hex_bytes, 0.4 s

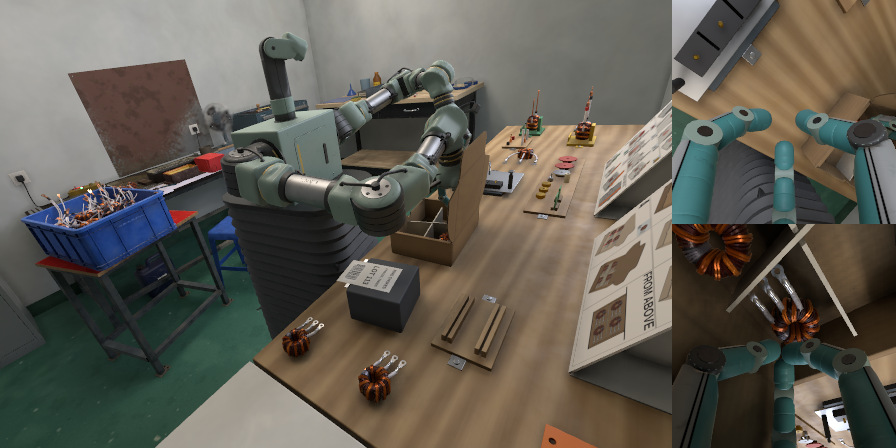R 273 404 771, 21 97 12, 12 -15 98, 4, tips 0 -12 143, 6 4 142, -9 5 142. L 332 320 983, 15 93 -33, 54 -35 -77, 25, tips 0 20 147, 18 -10 146, -18 -10 147. Base. Camera 472, -7 46 89, 99 16 0

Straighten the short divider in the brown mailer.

ACA7FF6C6915888958DF380077485A8D287D881746873881800800800800800800D1F800800800800800800800800800800800800
